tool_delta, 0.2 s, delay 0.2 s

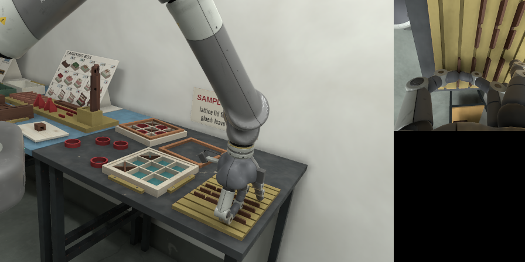R 138 427 656, 6 99 9, 52 -11 85, 0, tips 0 -13 158, 30 114 165, 0 9 160, -30 114 165. Camera 447, 4 31 95, 99 -11 0

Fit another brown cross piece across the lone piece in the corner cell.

R513507485501499503500t500502499i500489507m500496498r500489507
